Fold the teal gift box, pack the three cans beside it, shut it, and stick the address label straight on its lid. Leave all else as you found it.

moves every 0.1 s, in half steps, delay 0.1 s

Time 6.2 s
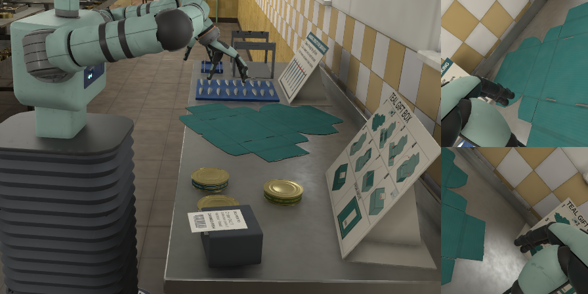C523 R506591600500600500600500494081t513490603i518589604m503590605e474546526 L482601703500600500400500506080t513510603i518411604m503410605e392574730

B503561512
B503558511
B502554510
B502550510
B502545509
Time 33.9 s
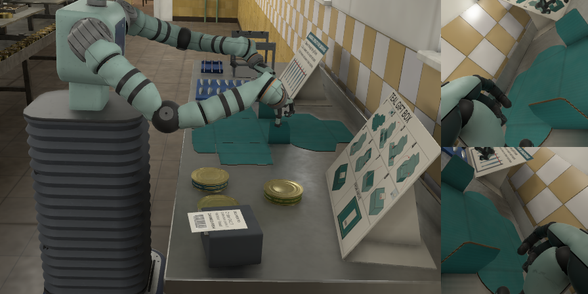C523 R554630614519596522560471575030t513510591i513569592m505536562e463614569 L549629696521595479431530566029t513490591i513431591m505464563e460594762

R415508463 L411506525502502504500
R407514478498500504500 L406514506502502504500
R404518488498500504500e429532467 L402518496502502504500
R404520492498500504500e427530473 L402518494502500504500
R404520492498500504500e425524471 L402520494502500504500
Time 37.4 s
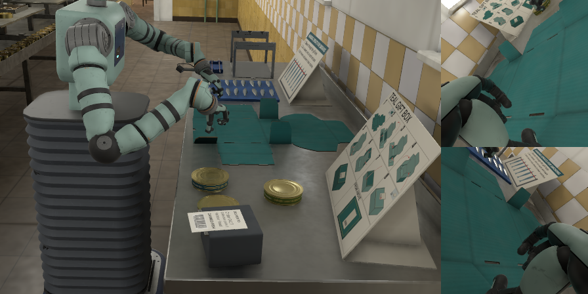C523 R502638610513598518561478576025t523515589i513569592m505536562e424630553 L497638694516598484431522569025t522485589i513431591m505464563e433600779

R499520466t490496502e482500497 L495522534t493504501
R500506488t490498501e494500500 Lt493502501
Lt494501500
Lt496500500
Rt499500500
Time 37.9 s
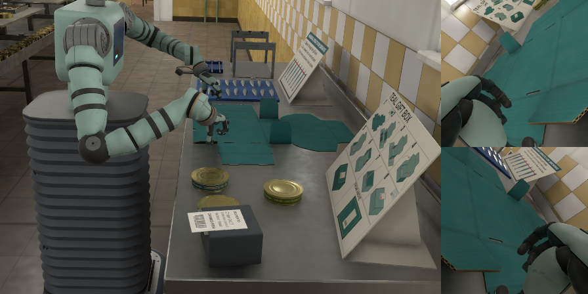C523 R502642603514597518561477576030t514510591i513569592m505536562e420630552 L496642702516597484431523568030t516490591i513431591m505464563e428597782

hold
R498516500502500498500 L498514500496500496500
R502546500510500492500 L502546498490500490500
R501552514512500490500 L505552486490500490500
R499532534e486528542 L503532466
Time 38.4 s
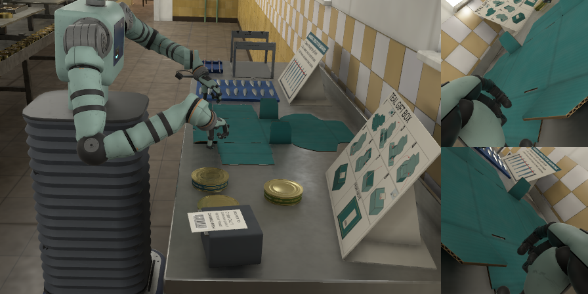C523 R502647603516596521560473575030t513510591i513569592m505536562e417632555 L496647701520596481431528567030t513490591i513431591m505464563e425601781

R496504544e503518532 L502504456498498498500
R496480544500500498500 L502480456
R494466540 L502464460
R495456536 L499456462
R494456540 L500456458
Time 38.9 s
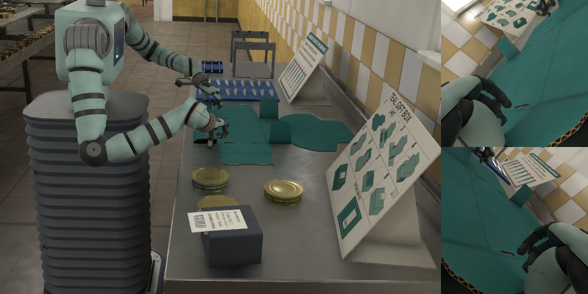C523 R502648614519595524559469575030t512510591i513569592m505536562e417636562 L497647691522595478432531566030t513490591i513431591m505464563e428611774

R494464546 L502462452
R494474552e525508529 L504474448
R494488556e519512539 L502488444
R494502556500504500500e506514542 L502502444500496500500
R496518550500510500500t501500500e492520550 L504518450500490500500
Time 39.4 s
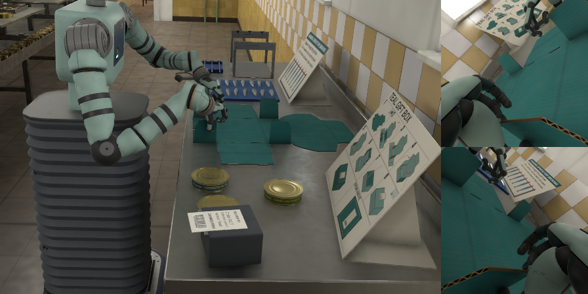C523 R501640627519595524559470575030t512510591i513569592m505536562e424638567 L498640677522595478432531566030t513490591i513431591m505464563e437616766

R496528540502516500500 L504530460500484498500
R497536530500518500500 L501536470500482498500
R497534520500516500500 L501534480500484500500
R498530512500512498500 L500530490500488500500
R500520504500508498500 L498520494500492498500
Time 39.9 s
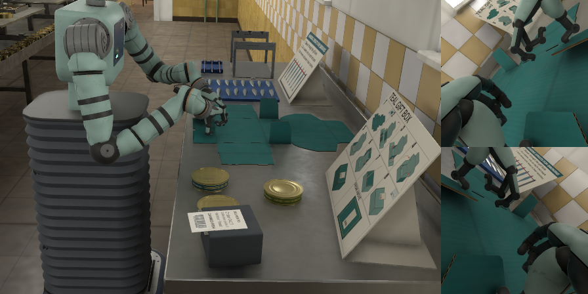C523 R501648637522595521569470566030t513510591i513569592m505536562e419643579 L499648667524595482423531556030t513490591i513431591m505464563e435628752

hold
R502496496500498500500t502499500 L500494504500502500500
R502470488500490500500t503499500 L502468512500510500500t503502500
R501446472500484500500 L497446526500516500500t502502500
R498436458500482500500t501499500e538476445 L492436540500518500500
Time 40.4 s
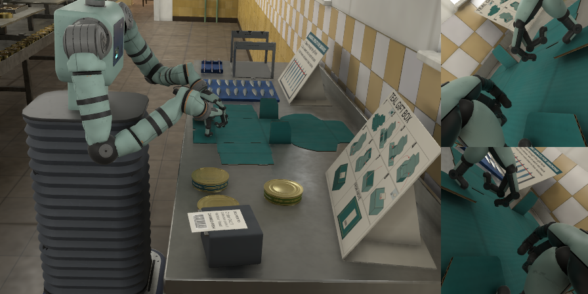C523 R501647637522595521569470566030t513510591i513569592m505536562e419642579 L499647668525595482423531557029t513489591i513431591m505464563e435628752

R498434446502482500500t499500500e532470439 L488436554500518500500
R501438434502486500500e529464433 L489438566500514500500t499500500
R505452422500488500500e519462431 L495452576500512500500
R511474414498488502500e510464436 L499472586500512502500
R519488413496488502500e506464444 L505490590502512504500
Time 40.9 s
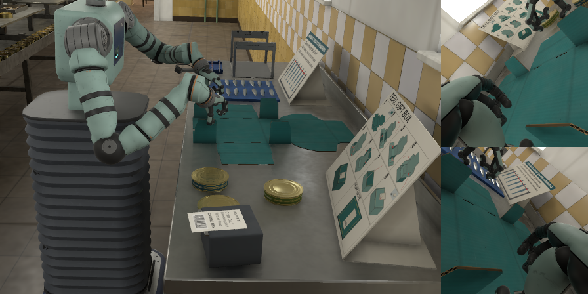C523 R502632621519595524558470575030t513510591i513569592m505536562e427634561 L498632684522595479433531567030t513490591i513431591m505464563e436610772

R523498413496488502500e506466454 L509500590504512504500
R531512419496488504500e513472468 L519510587504512502500
R543528430496486504500e525480487 L533526575504514502500
R554540442496488502500 L546540564504514504500
R560546452496488502500 L554546556504512504500
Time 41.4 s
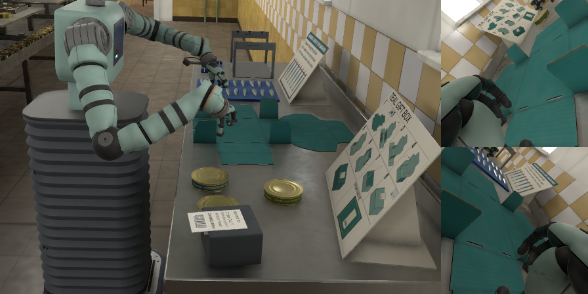C523 R510634598513596523549474583030t513510591i513569592m505536562e430626551 L503634707517596479440527576030t513490591i513431591m505464563e429590784

R562550458494488502500 L554548552504512502500
R560550460494490500500 L552548550504512500500
R543538470496492500500 L539538538504510500500
R519516487 L515516517
hold
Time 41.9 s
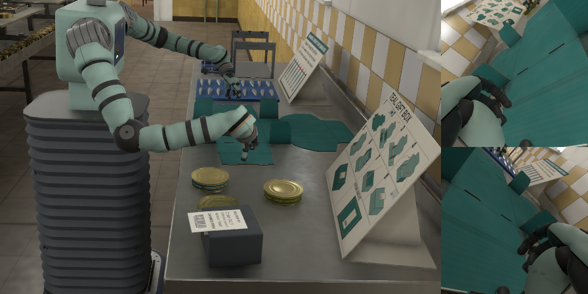C523 R526648586509597522540477589030t513510591i513569592m505536562e443622555 L517648721512597480449523583030t513490591i513431591m505464563e436598779

hold
R496496500498500500500
hold
hold
hold
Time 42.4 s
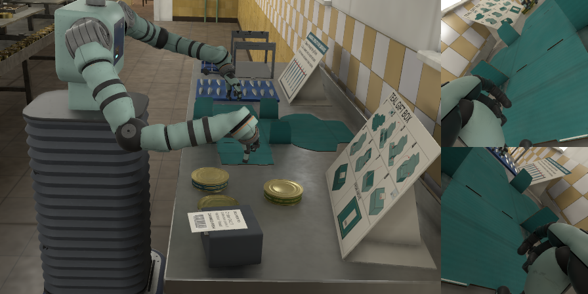C523 R526648586509597520540478589030t513510591i513569592m505536562e444621555 L517648722512597481449523583030t513490591i513431591m505464563e436598778

hold
R500498498 L498496502
hold
hold
R498496500
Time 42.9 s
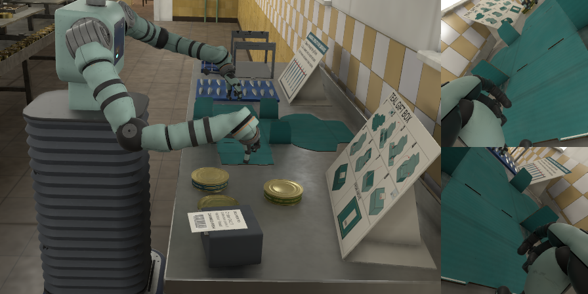C523 R526648586509598520540478589030t513510591i513569592m505536562e444621555 L517648722512597481449523583030t513490591i513431591m505464563e436598778

hold
R496500500 L498500498
R494518504500502500500 L498518496
R492534508 L500536494
R493524518 L501526484
R495506522500500498500 L499506478
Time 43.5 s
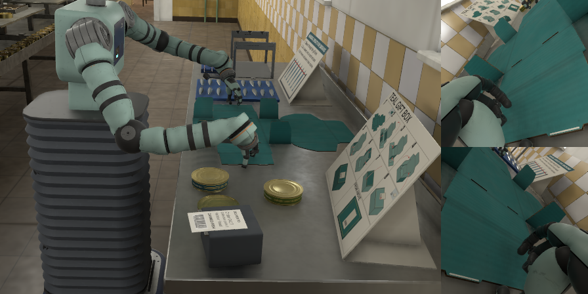C523 R526652587509597520541478589030t513510591i513569592m505536562e443623556 L518652721512597481449523583030t513490591i513431591m505464563e437601777

R497504516 L501504482
R502500512 L502500488t503499500
R502494510t505502500 L502494490t505497500
R500486510 L500486488498500500500
R497470514t506504499e502502502 L499470484t506495499
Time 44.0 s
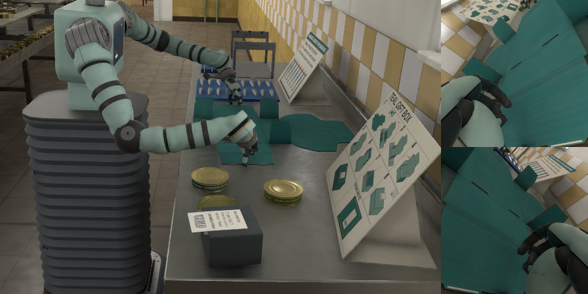C523 R525652589509598519540478589033t510507592i513569592m505536562e443623557 L518652719512598482449522583033t510493592i513431591m505464563e438600776

R495456518t506505498 L497456480t506494498
R495452528t507507498 L497452472t507493497
R495456536t507508497 L497456464t508492497
R494466542t509509496 L500464456t509491496
R498476544 L502474456
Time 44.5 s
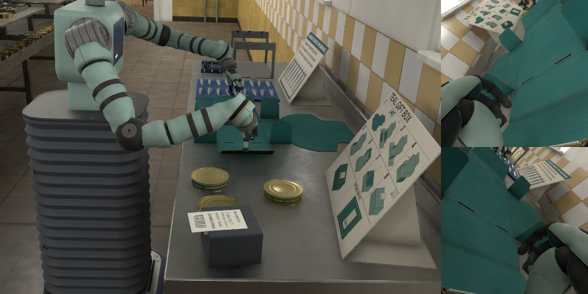C523 R525640593510598519540479589033t507507592i513569592m505536562e444621555 L518640715512598483450521584032t508493591i513431591m505464563e440595778

R501488530t511507497 L501490470t510493497
R502500506 L500500492t510497498
R503504478t508500499 L499504520t508501499
R500506458t505497500 L492506542t506504500
R496516448t501496501 L490516552t502505501
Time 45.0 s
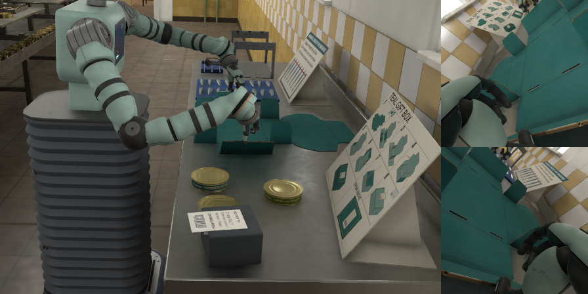C523 R526637593509598520540478589024t519516589i513569592m505536562e446620554 L519638714511598481449522583023t519484589i513431591m505464563e441593778

R496528446t495495502 L490526554t496505502
R499520466t494495502 L493520534t494504501
R500506488t495497501 Lt494503501
hold
L500498500
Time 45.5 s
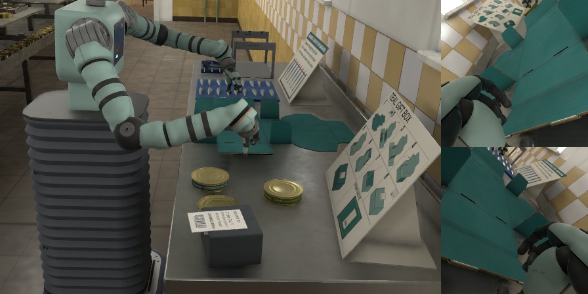C523 R525642585510597521540477589030t514510591i513569592m505536562e443619552 L517642723512597481449523583029t514490591i513431591m505464563e436595780

R498502500 L498504498498500500500
R500530500508500496500e497520524 L500532494492500496500
R504558504516500493500 L502556488486500491500
R501546524 L503544470490500494500
R498516542 L504516454
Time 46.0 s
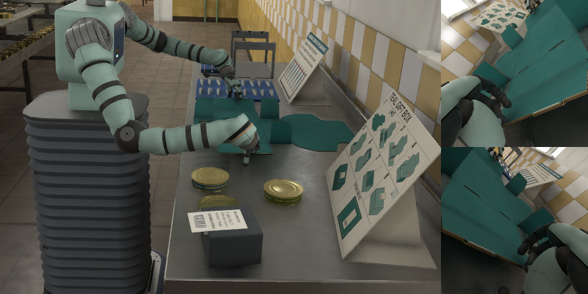C523 R526651586512595528540470587030t513510591i513569592m505536562e443623557 L518651721515595474450530581030t513490591i513431591m505464563e435602777

R496490550 L502490448
R494470550 L500470450
R492448548502500500500 L500448452
R494434548 L500434450
R496430554 L502428444
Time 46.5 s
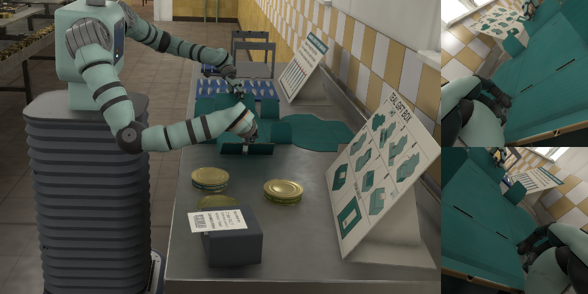C523 R526643599513595528540470587030t512510591i513569592m505536562e443625559 L519644708515595474450530581030t512490591i513431591m505464563e440601775

R496428562e524490509 L504428436
R493436572e527494519 L505436428t502499500
R491446578e527494523 L503446424t502498499
R493462580t504504499e525498529 L503462420
R495480574e521504535 L505478422t506494498
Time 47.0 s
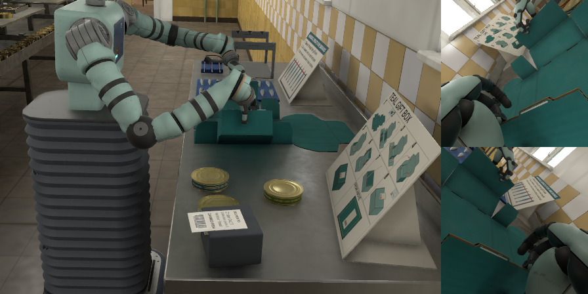C523 R524626617513596526539471587036t508505592i513569592m505539564e450622561 L520626690516596476451529582035t508495592i513431591m505461564e450593772

R498494562t508508498m500498499 L506494436t508492498m500504497
R500506542t510509498m500497498 L506506458494498500500t510491497
R504512492t512510497m500495497 L504516508t512490497m500506495
R508520440t513511496 L500524558t513489496
R509528412m500495496 L497532586t513488495m500507495
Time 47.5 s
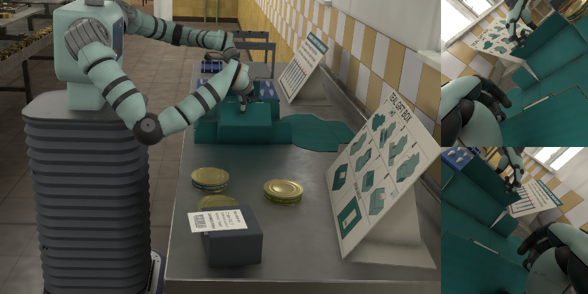C523 R524624624513596526539471588030t513511591i513569592m505538564e454621566 L520623683516596476452528583034t509492592i513431591m505460564e457592766

R508524400m500498498e469504467 L494530596
R502510398t500498500m500500499 L488514600t503498498m501503499
R500494404500500500500t496495502 L488494596500500500500t498503501m501500501
R503478432494492502500t495494502 L495476568506508502500t495507502m500498502
R507464464488482504500 L503462538510518506500t494506502
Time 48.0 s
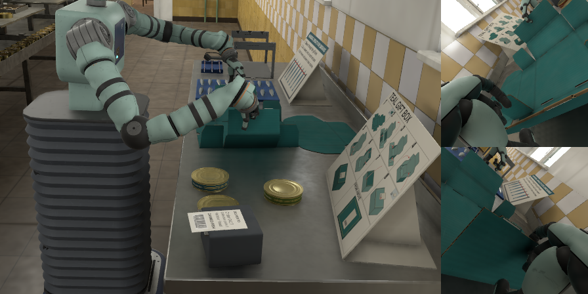C523 R526627599512595528539470587027t516513590i513570592m505536561e447619555 L519627708515596475451529582023t518484589i513431591m506466561e443591778

R511452486486478505500i499498499 L507452514512522508500t496504501
R510446502484478505500t499499500i499497499m500501501 L510446496514522507500
R505438522484480503500i499496499 L509440478514520507500m500499500
R501436534486482503500i500495499 L505438466514518507500t499501500
R497458524492490502500m500502502 L501460474510510502500
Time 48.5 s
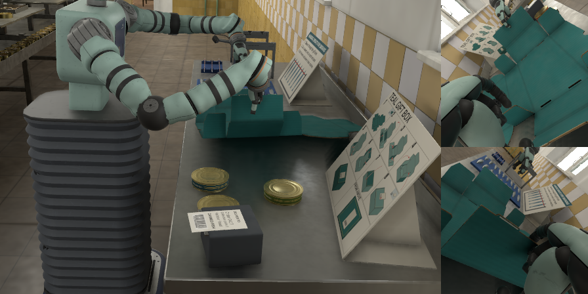C523 R528613599504599516521484596031t513510591i512571592m505535561e458604552 L522613708505599484467516593029t513489591i513431591m505464562e450582775

Ri500495499 L498484490
Ri500494499
Rm500502502
R498500504m500502503
R491510516500502500500i501493498
